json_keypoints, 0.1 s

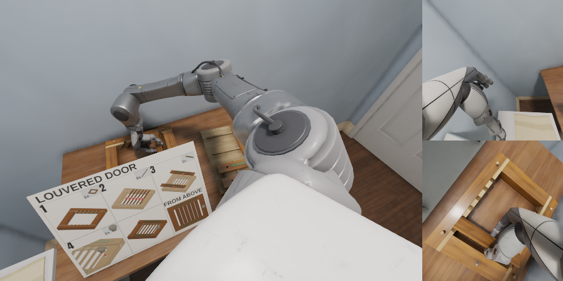R 587 -333 44, -37 -57 -73, 40 61 -68, 17, tips 15 28 134, 17 73 135, 7 48 68, -11 46 60. L 582 305 578, 0 0 -100, -100 0 0, 104, tips 9 10 133, 25 -112 135, 6 -113 135, -11 -113 131. Base. Head -54 50. Camera 102 -62 691, 38 -52 -77, -81 -59 0
{"right": {"points": [631.6, -264.8, 132.1, 579.7, -344.6, 56.7, 594.4, -322.1, 31.8], "thumb": [14.8, 27.7, 133.9], "index": [16.7, 72.8, 135.2], "middle": [7.3, 48.3, 67.7], "ring": [-11.0, 46.1, 60.5]}, "left": {"points": [582.5, 304.8, 698.5, 520.4, 304.8, 578.6, 644.1, 304.8, 578.4], "thumb": [8.8, 10.0, 133.1], "index": [24.9, -112.4, 134.9], "middle": [6.5, -112.6, 135.3], "ring": [-11.3, -113.3, 131.3]}, "base": [0.0, 0.0, 0.000], "head": [-0.941, 0.870]}

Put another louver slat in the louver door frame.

{"right": {"points": [634.6, -261.1, 127.3, 585.7, -336.4, 46.9, 594.5, -323.0, 32.0], "thumb": [14.4, 39.3, 131.7], "index": [18.2, 61.0, 132.2], "middle": [7.3, 48.3, 68.5], "ring": [-11.0, 45.3, 61.1]}, "left": {"points": [582.7, 304.9, 698.3, 520.7, 304.9, 578.4, 644.4, 304.9, 578.2]}, "base": [0.1, 0.1, 0.000], "head": [-0.939, 0.869]}
